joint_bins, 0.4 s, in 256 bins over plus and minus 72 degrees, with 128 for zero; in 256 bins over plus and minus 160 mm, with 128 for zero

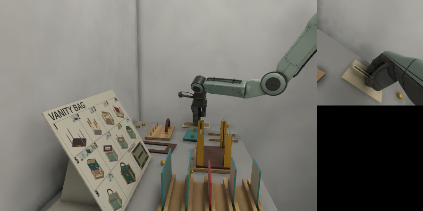R joints -16 26 67 -35 -82 74, 694 58 23, 0 0 -100, 55 -83 0, 11, tips 19 42 149, 31 73 150, 8 73 150, -13 48 80. Torso joints 728. Base. Camera -140 1135 373, 72 -67 -18, -68 -73 -1

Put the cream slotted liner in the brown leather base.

128 128 128 128 128 128 0 130 143 122 126 120 125 128 120 125 128 128 123 128 128 128 128
